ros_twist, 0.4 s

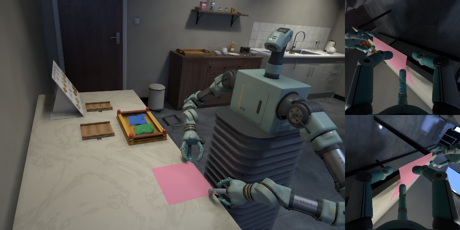R 323 -80 6, 29 74 -60, 22 56 80, 50, tips 0 -33 146, 29 16 146, -28 17 146. L 329 152 5, 26 -76 -60, -19 57 -80, 50, tips 0 33 146, 28 -16 147, -29 -16 146. Base. Camera 867 716 693, -42 -80 -43, -90 42 9

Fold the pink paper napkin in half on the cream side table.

right_twist: {linear: {x: 0.010, y: 0.038, z: -0.003}, angular: {x: 0.01, y: 0.00, z: 0.00}}
right_gripper: {position: 0.050}
right_thumb: {thumb_x: 0.000, thumb_y: 0.000, thumb_z: 0.000}
right_index: {index_x: 0.000, index_y: 0.000, index_z: 0.000}
right_middle: {middle_x: 0.000, middle_y: 0.000, middle_z: 0.000}
left_twist: {linear: {x: 0.009, y: -0.031, z: -0.001}, angular: {x: 0.00, y: 0.00, z: 0.00}}
left_gripper: {position: 0.050}
left_thumb: {thumb_x: 0.000, thumb_y: 0.000, thumb_z: 0.000}
left_index: {index_x: 0.000, index_y: 0.000, index_z: 0.000}
left_middle: {middle_x: 0.000, middle_y: 0.000, middle_z: 0.000}
cmd_vel: {linear: {x: 0.000, y: 0.000}, angular: {z: 0.000}}
